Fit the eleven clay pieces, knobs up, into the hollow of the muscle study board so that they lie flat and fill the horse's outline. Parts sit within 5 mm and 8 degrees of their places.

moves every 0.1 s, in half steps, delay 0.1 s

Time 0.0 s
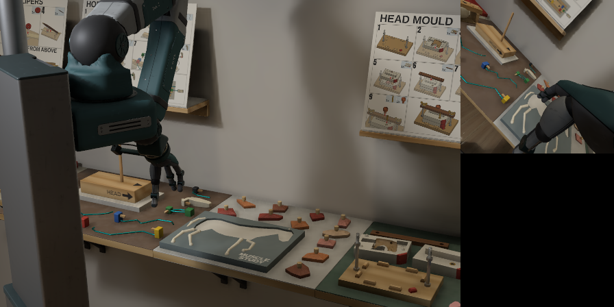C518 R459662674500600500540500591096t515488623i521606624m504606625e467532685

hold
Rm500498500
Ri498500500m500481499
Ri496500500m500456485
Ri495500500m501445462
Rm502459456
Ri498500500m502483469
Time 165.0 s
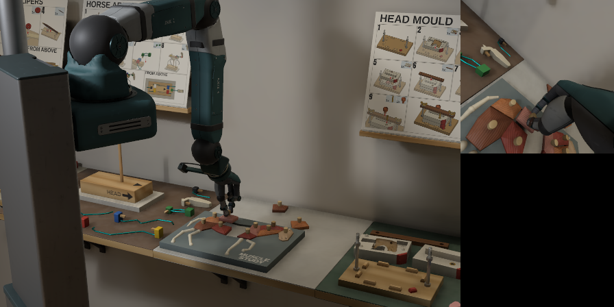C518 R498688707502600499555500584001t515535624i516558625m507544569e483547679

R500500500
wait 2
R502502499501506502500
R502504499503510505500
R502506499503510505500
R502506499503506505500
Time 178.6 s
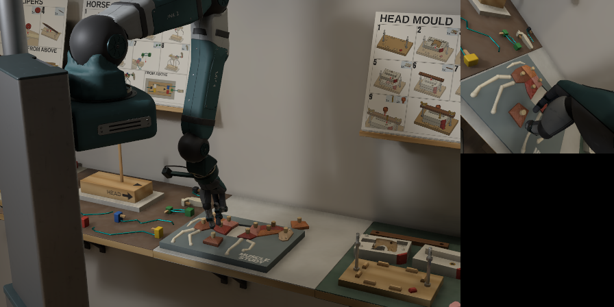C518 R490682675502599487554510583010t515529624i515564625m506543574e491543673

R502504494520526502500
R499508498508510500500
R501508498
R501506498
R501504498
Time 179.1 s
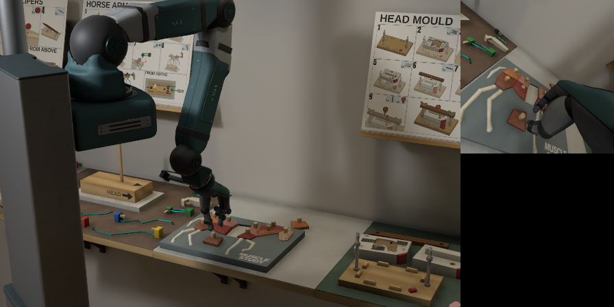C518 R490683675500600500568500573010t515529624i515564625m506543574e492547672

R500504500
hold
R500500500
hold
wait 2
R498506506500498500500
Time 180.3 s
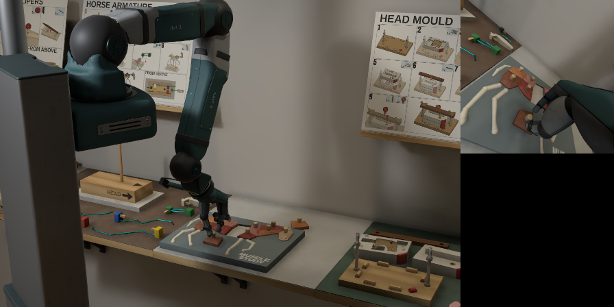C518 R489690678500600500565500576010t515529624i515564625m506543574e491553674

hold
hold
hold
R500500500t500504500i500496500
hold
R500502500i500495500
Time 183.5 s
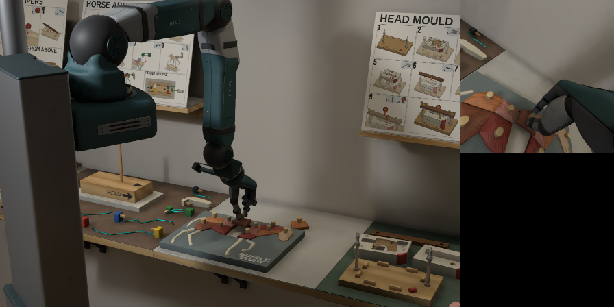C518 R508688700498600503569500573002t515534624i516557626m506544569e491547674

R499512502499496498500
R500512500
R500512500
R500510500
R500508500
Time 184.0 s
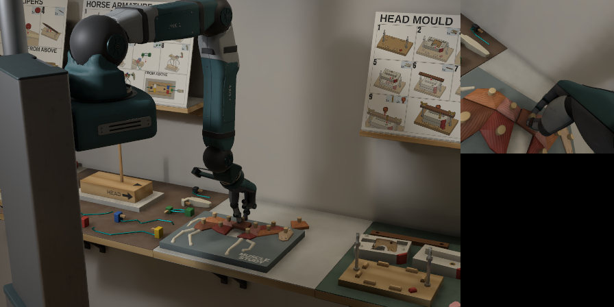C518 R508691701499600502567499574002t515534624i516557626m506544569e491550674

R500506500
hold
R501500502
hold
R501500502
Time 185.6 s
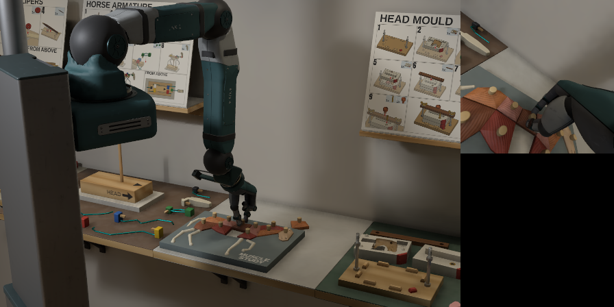C518 R508692701499600502567499574006t515530624i516560626m506544568e490552674

Rt500499500m500500502
Rm500499503
Ri500501500m500499503
R500498500m500500502
R500494500m500500502
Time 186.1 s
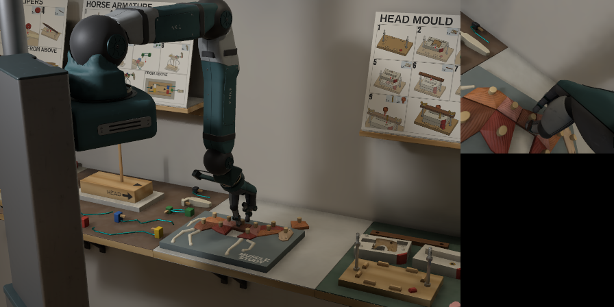C518 R508692701499600502567499574010t515529624i515564626m506543572e490552674

R500488500m500501502
R502482501
R506476502
R522478503500502500500
R546488506500506500500
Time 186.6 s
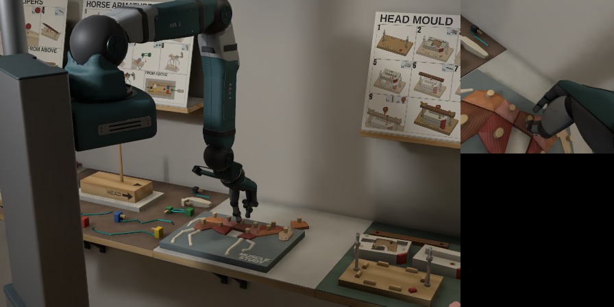C518 R509688701499600502568499574011t515529624i515565626m507544574e491547673

R573498508498510499500
R593500510498512499500
R605500511498512499500
R609498513498512499500
R603498513499510498500
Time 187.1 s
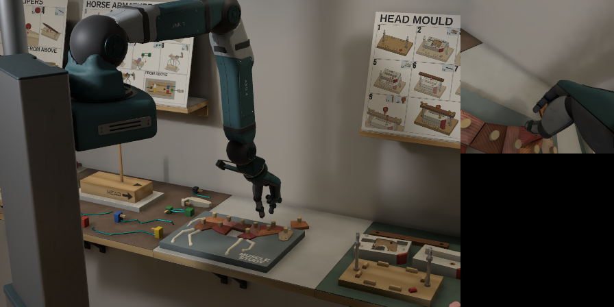C518 R528687704499600501573500568011t515529624i515565626m507544574e496549668

R591498509501508498500
R567500506501506498500
R541502502500504500500
R519504500
R507504498
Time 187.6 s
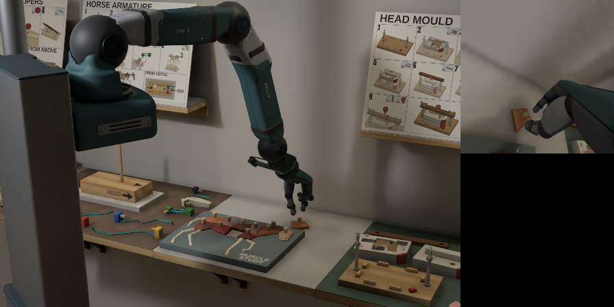C518 R547687706500600500578500563011t515529624i515565626m507544574e501554663

R501506498
hold
R500504500
hold
hold
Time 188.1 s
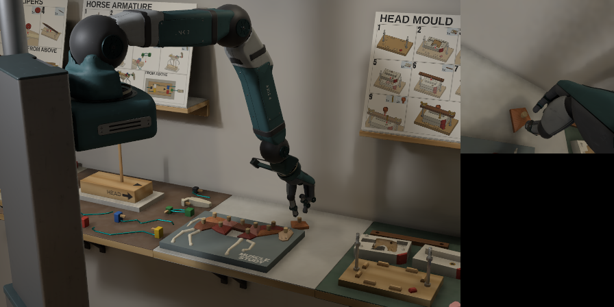C518 R548689706500600500578500563011t515529624i515565626m507544574e501555663

hold
R504504507
R506510514500498500500
R502522515
R496530511500498500500
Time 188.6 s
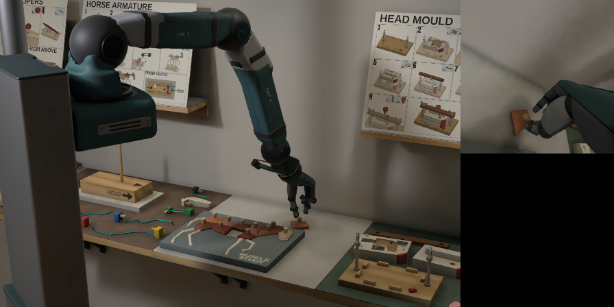C518 R549691709500600500577500563011t515529624i515565626m507544574e501558664

R494526505500498500500
R497514503
R499506502
hold
hold
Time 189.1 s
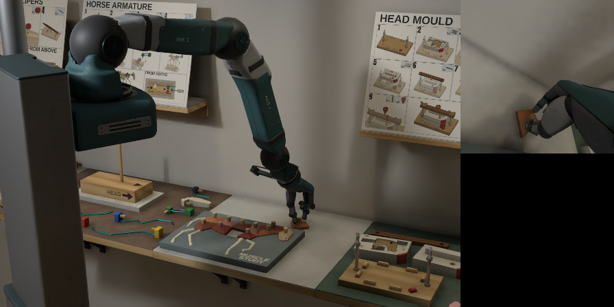C518 R548695709500600500577500564011t515529624i515565626m507544574e500562664

Rt500505500i500494500
hold
Ri501494500
Ri500498499
Rt500503499i501495498m500500499
Rm500500497
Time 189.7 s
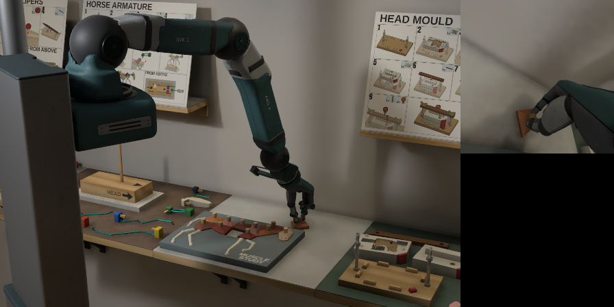C518 R548695709500600500577500564003t515533624i516559625m506544574e500562664

Rt500503499
Ri500497500m500500497
Rm500500497
hold
Rt501504499
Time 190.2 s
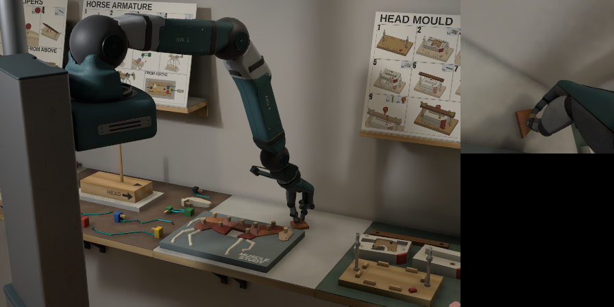C518 R548695709500600500577500564002t515533624i516557625m507544570e500562664

hold
R500496500
R500486500
R497466497501502502500
R494446494502508507500
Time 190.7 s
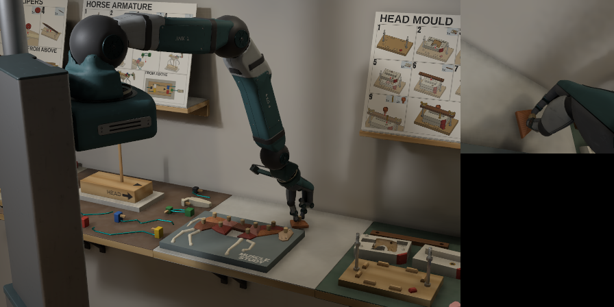C518 R548692709499600500577500564002t515534624i516557626m507544569e500559664

R480438483504524522500
R465440472504540535500
R452456460505556545500
R441476455503568551500
R436494451499574552500
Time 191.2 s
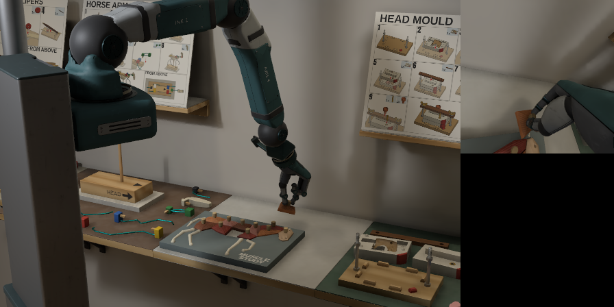C518 R537679702471595510592524531002t515534624i516557626m507544569e500542663

R434502450495576551500
R432504450490578547500
R430502449485578541500
R427502451482578538500
R427502452477578535500
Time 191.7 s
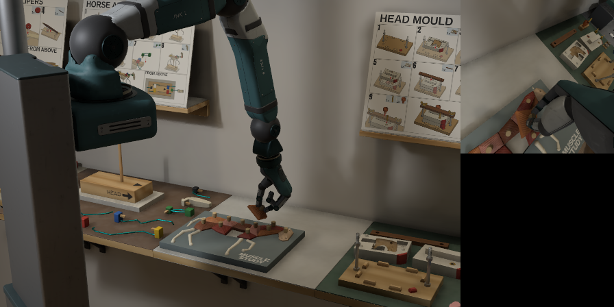C518 R520679691452582529578556472002t515534624i516557626m507544569e499537662

R427502452472576531500
R424502454467574527500
R424502456461572524500
R425506458459566519500
R431518464460556513500
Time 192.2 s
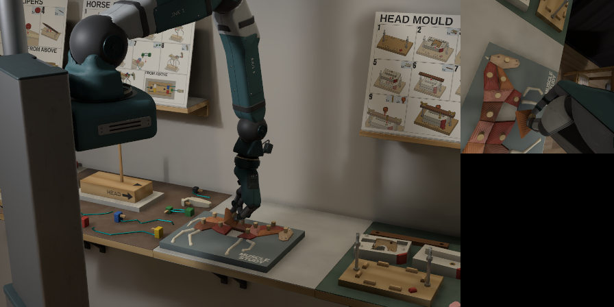C518 R500680679457582538522551417002t515534624i516557626m507544569e496536666

R442532470464546508500
R464540481474530504500
R482538490487514502500
R493528496496504501500
R496516499t500503500i501496499m500500499
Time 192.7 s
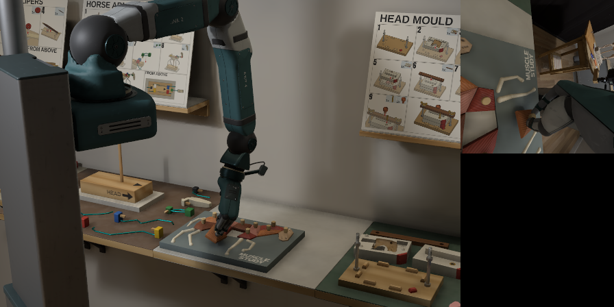C518 R491688674462587532499534406002t515534624i516557626m507544569e494545670

R497506503
R494502505500498500500
R492504506500496500500
R491504508500496500500
R491504508500496500500t500503499i500498499
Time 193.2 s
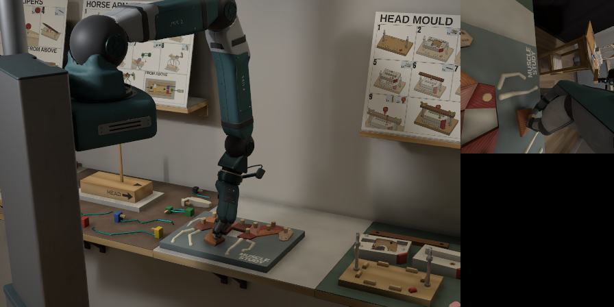C518 R490690675462587531501534406003t515533625i516556625m507544568e493547672

R494504506t500502499i500499499m500500501
R497504503500498500500t500501500i500499500m500500501
Rt500499500i500501500m500500499
R500502500t500498500i500504500m500500499
R500500500t500496499i499506500
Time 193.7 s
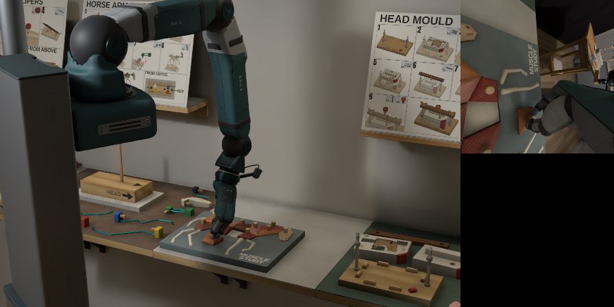C518 R489690677462587530503534406006t515530625i516557625m507544568e492547673

R500492500t501496499i499509500m500500502
R501482498500498500500t500499500
R501470498502496501500t500501500i499503500m500501503
R501462498506492500500m500500502
R503472497517478499500m499500502
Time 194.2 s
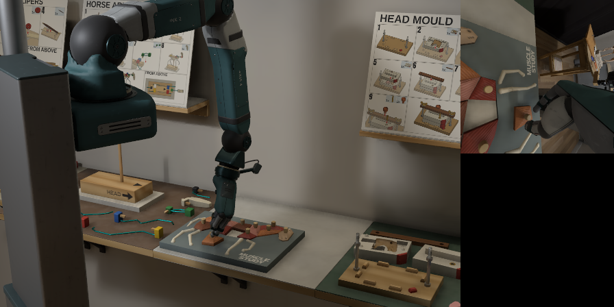C518 R489685676461587531505536407012t515528624i515565625m507544571e491541672

R503488497530460497500m499500502
R506498495542440494500m500500502
R506500495546426487500m500500502
R507500498544418480500
R504500499539414474500
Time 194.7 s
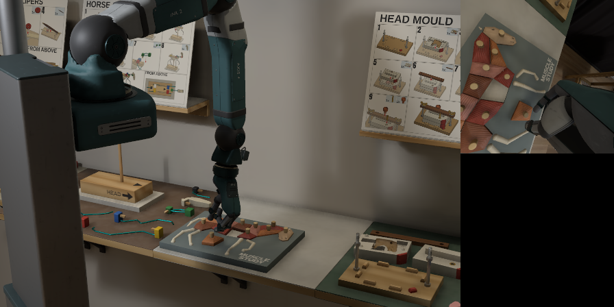C518 R490683676449579534553560440011t515528624i515565625m506544573e494536668

R504500499535412469500m500500501
R502498501528410463500
R499496502524408457500
R497496503519408451500
R493498502512408447500
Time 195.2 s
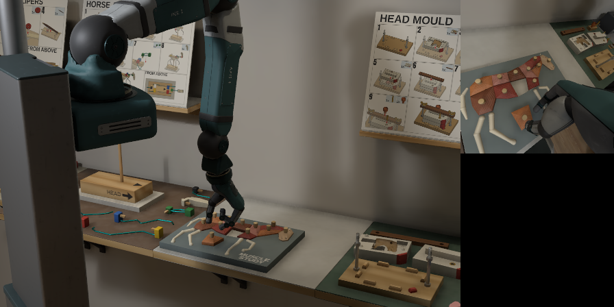C518 R491683675458590514590540515011t515528624i515565625m506544574e495537668

R491498501507410444500
R491498501504420445500
R489500501501434450500
R491502501500456465500
R495504503500476481500
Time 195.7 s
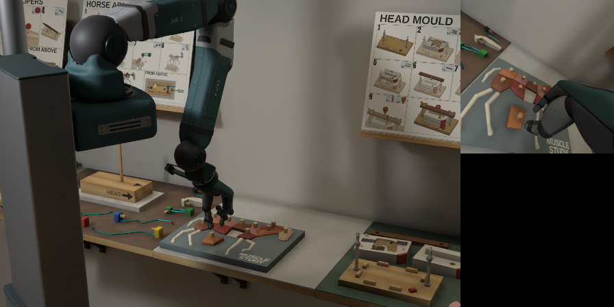C518 R490682675497600500571502571011t515529624i515565625m506544574e493545671

R498506501500492492500
R498506499501498498500
R498506499
hold
R500502500
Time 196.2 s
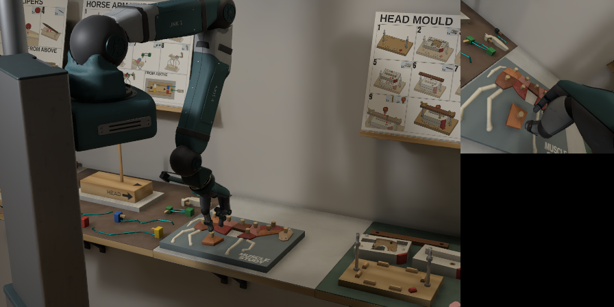C518 R490684675500600500568500573011t515529624i515565625m506544574e492548672

hold
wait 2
R498506508500498500500
R493512515500494500500
R488522517500494500500
R485530514500494500500
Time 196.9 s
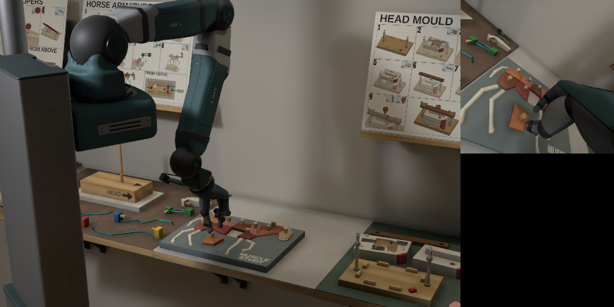C518 R489686677500600500566500575011t515529624i515565625m506544574e491550674

R489526507
R494516505500498500500
hold
hold
hold
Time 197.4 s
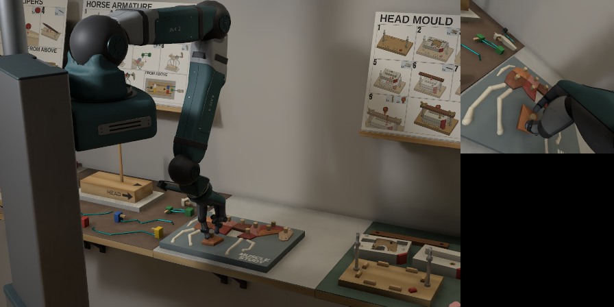C518 R487690678500600500564500577011t515529624i515565625m506544574e489554675

Rt500505500i500496500
hold
R500502500t500505500i500496500
Rt500504500i501496500
Rt500502500i500498500
Rt500504499i500496499m500500498
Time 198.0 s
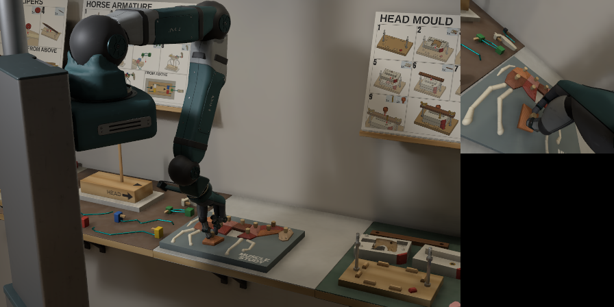C518 R487691678500600500564500577003t515534625i516560625m506544574e489554675

Rt500504499i500496499m500500497
Rm500500497
R500494500m500500497
R501486498m500500497
R502480501t500504499
R505480504
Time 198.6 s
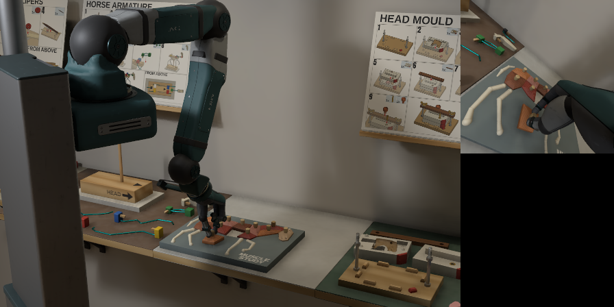C518 R487689678500600500564500577002t515535624i516559625m506544570e490552675

R518484516500502500500
R540492533500504500500
R556498549502506501500
R565500555502506501500
R554500548
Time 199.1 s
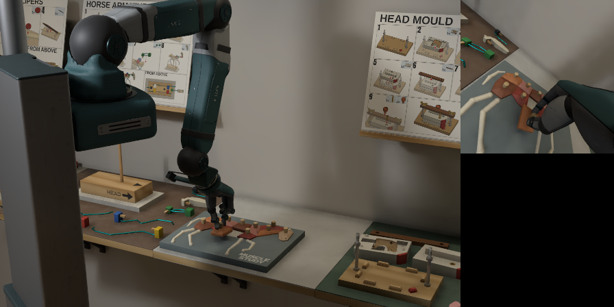C518 R496686686500600501567500575001t515535624i516559625m506544569e491547673

R537500530500502500500
R519502514500502500500
R507504504
R502506501
hold
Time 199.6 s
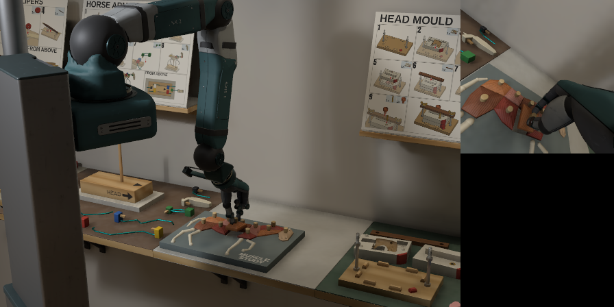C518 R503687692499600501568500574001t515535624i516559625m506544569e491547673

R500504500
hold
hold
hold
R498504499501502502500
R498508499501504502500
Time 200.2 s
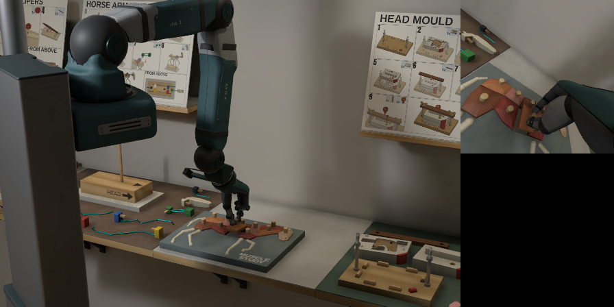C518 R503688692499600501568500573001t515535624i516559625m506544569e491548673

R499510498
R501510498
R500512500
R500510500
R500508500
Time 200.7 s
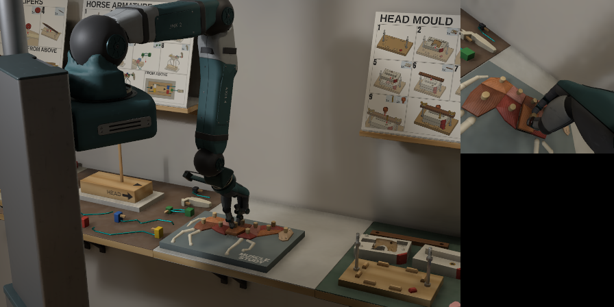C518 R503691692498600502569500572001t515535624i516559625m506544569e492551673

R500506500
hold
R499500498
R499500498
R500502500
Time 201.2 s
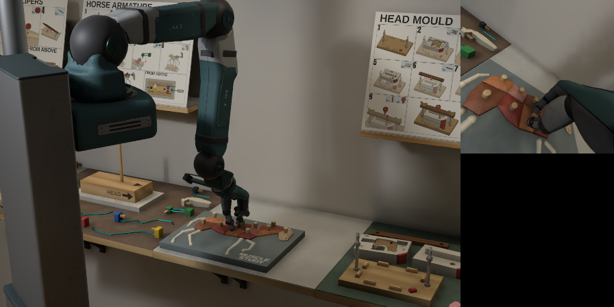C518 R503692692498600502569500572001t515535624i516559625m506544569e492551673

hold
R500502500
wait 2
Rt501503499
R500500500t500501500i500499500
Rt500499500i500501500
Rt500497500i500503500
Rt500495500i500505500
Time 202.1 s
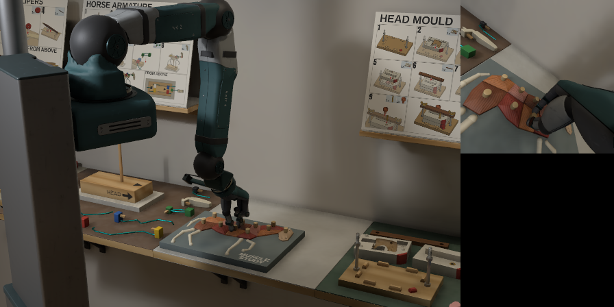C518 R503692692498600502569500572003t515534624i516560625m506544569e492552673

hold
Rt500496500m500500502
hold
Rm500500502
R500498500m500500502
Rm500500502
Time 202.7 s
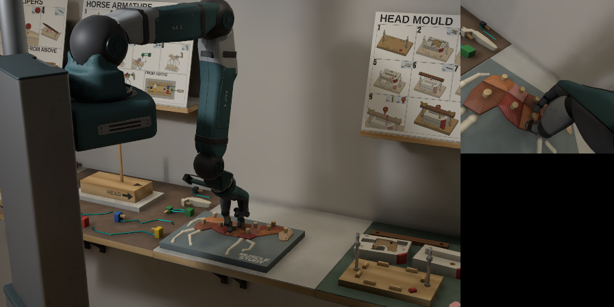C518 R503692692498600502569500572010t515529624i516565626m506544571e492552673

R500494500m500500502
R500486500t500494500i499506500m500500502
R505466497500502500500t500485500i499515500
R512446489500504500500
R532428472500510500500
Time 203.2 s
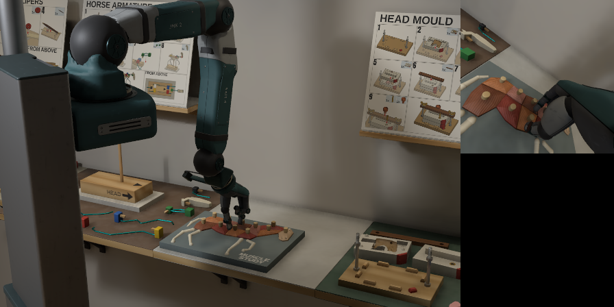C518 R503687691498600502570500572024t515520624i515574626m507544574e492545672

R553420456498516499500
R573426441498522499500
R584440430498526499500
R590464425498528499500
R590484425498526499500
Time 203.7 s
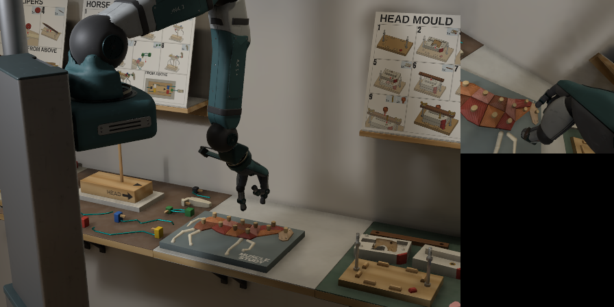C518 R517671680499600501580500560033t515514624i515580626m507544574e499530660

R582496431499522498500
R570498442499518498500
R548500458498512499500
R528502475498506499500
R510506488
